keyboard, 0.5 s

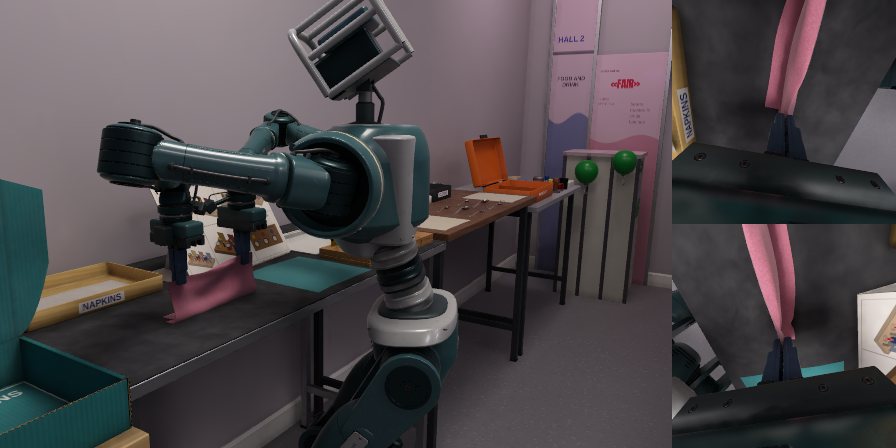R -214 336 1304, 0 100 0, -84 0 54, 2. L -320 337 1146, 0 100 0, 83 0 -56, 2. Base. Camera 1263, 0 19 98, 100 0 0

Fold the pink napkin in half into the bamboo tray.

R> d23 f29 s13 x2 L> d23 f31 s14 z2
